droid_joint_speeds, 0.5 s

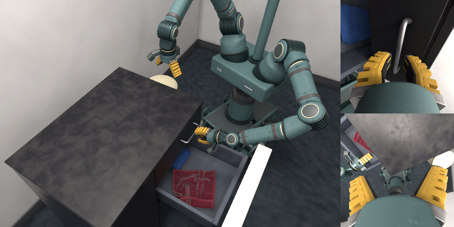R joints -21 32 -10 91 -16 62 21, 571 -106 441, 0 0 -100, 0 -100 0, 87. L joints 54 78 40 103 20 17 -44, 530 89 121, 30 -86 -42, 14 -40 91, 26. Torso joints 115. Camera 1143 607 1146, -43 -53 -74, -77 64 -1

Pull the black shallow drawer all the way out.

[0.00, 0.00, 0.00, 0.00, 0.00, 0.00, 0.00, 0.00, -0.12, 0.12, 0.00, -0.11, 0.00, -0.05, 0.01, 1.00, 0.000]
